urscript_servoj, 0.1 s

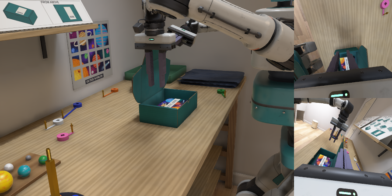R joints 95 62 -95 97 -14 49 78, 498 -100 1066, 12 97 -22, 93 -3 36, 2. L joints 120 37 -108 102 -65 84 -31, 439 147 975, 0 -4 -100, 100 -3 0, 30. Torso joints 294. Base. Camera 65 984 1216, 42 -85 -31, -90 -43 -4
servoj([1.6517, 1.0841, -1.6601, 1.7003, -0.2455, 0.8545, 1.3651]) # right
rq_move(251) # right
servoj([2.0986, 0.6412, -1.8810, 1.7860, -1.1402, 1.4692, -0.5365]) # left
rq_move(196) # left
set_torso([0.294])
set_base([0.000, 0.000, 0.0000])

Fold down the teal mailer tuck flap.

servoj([1.4990, 1.2050, -1.5406, 1.8907, -0.2692, 0.6929, 0.9342]) # right
rq_move(255) # right
servoj([2.1130, 0.6750, -1.8482, 1.7365, -1.0986, 1.5098, -0.5975]) # left
set_base([0.000, 0.000, -0.0001])
